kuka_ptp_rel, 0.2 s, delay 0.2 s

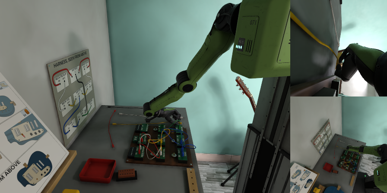R joints 15 27 30 -112 89, 156 -427 818, -67 49 -55, -65 -75 11, 0, tips 18 36 105, 19 56 108, 7 43 66, -10 41 58. Torso joints 865. Base. Camera 522 524 1412, -14 -91 -38, -99 16 -2

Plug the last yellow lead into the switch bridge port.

PTP_REL {A1 -0.23, A2 0.06, A3 0.54, A4 -0.47, A5 -0.18}
SET_middle({middle_x 0.0, middle_y 0.0, middle_z 1.5})
SET_ring({ring_x 0.0, ring_y -0.1, ring_z 1.1})
